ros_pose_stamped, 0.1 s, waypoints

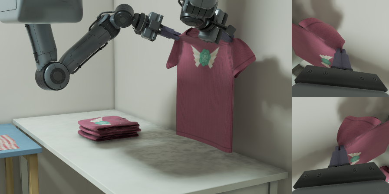R 553 -161 411, 87 34 -36, -38 0 -93, 4. L 553 136 411, 87 -34 -36, 38 0 93, 4. Base. Camera -374 -1299 437, 48 86 -15, 87 -49 0
right_pose: {position: {x: 0.5529, y: -0.1613, z: 0.4108}, orientation: {x: -0.648, y: 0.509, z: -0.287, w: 0.489}}
right_gripper: {position: 0.0039}
left_pose: {position: {x: 0.5526, y: 0.1359, z: 0.4108}, orientation: {x: 0.647, y: 0.510, z: 0.285, w: 0.490}}
left_gripper: {position: 0.0039}
base: {forward: 0.0000, left: 0.0000, turn_left: 0.000}

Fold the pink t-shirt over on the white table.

right_pose: {position: {x: 0.5529, y: -0.1615, z: 0.4110}, orientation: {x: -0.648, y: 0.512, z: -0.283, w: 0.487}}
right_gripper: {position: 0.0044}
left_pose: {position: {x: 0.5526, y: 0.1363, z: 0.4100}, orientation: {x: 0.647, y: 0.509, z: 0.286, w: 0.491}}
left_gripper: {position: 0.0044}
base: {forward: 0.0000, left: 0.0002, turn_left: 0.000}
